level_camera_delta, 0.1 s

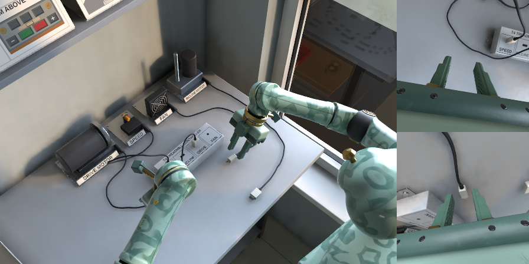R 101 1128 757, -36 89 -29, 63 0 -78, 34. L -125 1019 540, -31 90 30, 70 0 72, 42. Base. Camera 1162, -1 81 59, 100 1 0

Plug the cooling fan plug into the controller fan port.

R495513495500500500493 L500500500 B500500500
